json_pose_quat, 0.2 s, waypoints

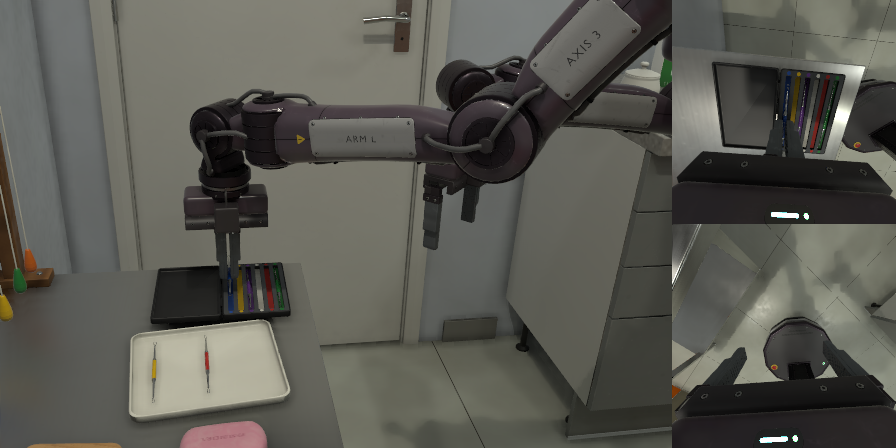R 368 75 92, 0 0 -100, 0 -100 0, 110. L 593 314 45, 0 0 -100, -71 -71 0, 4. Camera -21 923 514, 52 -74 -42, -81 -59 3
{"right": {"position": [0.368, 0.075, 0.092], "rotation": [0.001, 1.000, 0.000, -0.001], "gripper": 0.110}, "left": {"position": [0.593, 0.314, 0.045], "rotation": [0.001, 0.924, -0.382, -0.001], "gripper": 0.004}}

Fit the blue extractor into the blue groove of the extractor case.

{"right": {"rotation": [0.000, 1.000, 0.000, 0.000]}, "left": {"position": [0.597, 0.310, 0.040], "gripper": 0.000}}
